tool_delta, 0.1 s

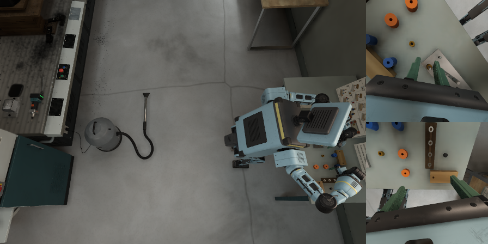R 1093 1622 154, 0 100 0, 27 0 -96, 110. L 1148 1708 415, -29 93 -23, -63 0 78, 32. Base. Camera 1793, -2 94 35, 100 2 0

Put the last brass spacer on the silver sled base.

R500500500 L512482511505495487501 B500500500
